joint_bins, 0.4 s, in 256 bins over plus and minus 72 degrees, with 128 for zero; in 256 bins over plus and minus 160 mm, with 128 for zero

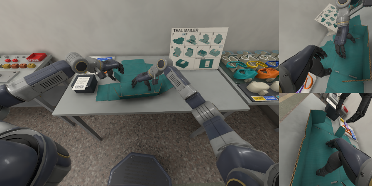R joints 7 62 -52 60 71 -76 -45, 559 47 15, 2 2 -100, 14 99 2, 96, tips 15 -10 122, 21 106 124, 4 107 125, -12 107 122, -28 103 103. L joints 65 87 -86 101 85 -41 1, 547 189 125, 25 -14 -96, -77 57 -29, 44, tips 15 -18 125, 21 -77 125, 4 -77 125, -13 -77 122, -27 -79 109. Torso joints 413. Base. Head 7 51. Camera 103 7 519, 63 7 -77, 11 -99 0

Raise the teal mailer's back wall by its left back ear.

128 128 128 128 128 128 128 255 128 128 128 128 128 128 128 128 128 128 128 128 128 128 128 113 125 138 94 161 99 72 95 128 126 128 129 128 128 129 128 128 128 128 128 128 128 128 128 128 128 128 128 128
